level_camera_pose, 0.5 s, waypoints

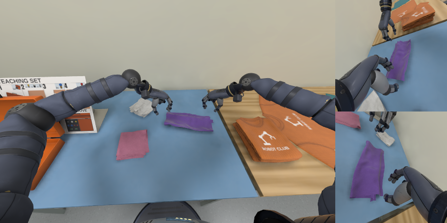R 245 444 457, 0 100 1, -84 0 54, 42, tips 15 19 124, 23 75 125, 7 76 125, -10 40 66, -21 39 59. L -25 411 405, 8 99 -11, -89 2 -46, 48, tips 15 -16 124, 24 -78 125, 7 -78 125, -10 -40 66, -21 -39 59. Base. Head -3 46. Camera 532, 0 72 70, 100 0 0
R561611364500600501416500554042t500500500i500500500m500500500r500500500l500500500 L494603351508599489411502454048t500500500i500500500m500500500r500500500l500500500 B500500500 E500500

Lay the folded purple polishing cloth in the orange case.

R558623366499600500401499515035t500502500i500497500m500496500r500500499l501500500 L483594347537586465430502429050t500502500i500499500m500499500
